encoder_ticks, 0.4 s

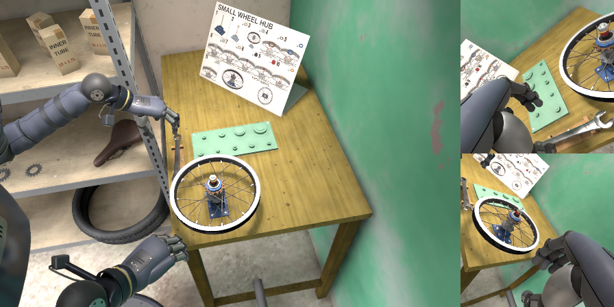R joints 17 25 -59 138 8 -75 28, 344 31 192, 18 19 -97, 69 68 26, 40, tips 15 20 124, 21 75 125, 4 74 126, -12 75 122, -27 77 109. L joints -30 28 39 127 48 -67 -8, 354 441 154, 11 0 -99, -99 -3 -11, 55, tips 15 -12 124, 24 -81 126, 6 -82 126, -10 -40 66, -22 -39 60. Torso joints 777. Base. Camera 475 -289 897, 6 63 -77, 98 -17 -6
2245,2336,1381,3619,2136,1198,2364,40,15,20,124,21,75,125,4,74,126,-12,75,122,-27,77,109,1702,2366,2487,3496,2597,1280,1958,55,15,-12,124,24,-81,126,6,-82,126,-10,-40,66,-22,-39,60,777,0,0,2048

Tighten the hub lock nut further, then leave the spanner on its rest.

2245,2336,1381,3619,2136,1198,2364,40,15,19,124,21,75,125,4,74,125,-12,74,121,-27,77,109,1701,2370,2493,3500,2602,1274,1961,55,15,-11,124,23,-82,126,6,-82,126,-10,-40,66,-21,-39,60,777,0,0,2048
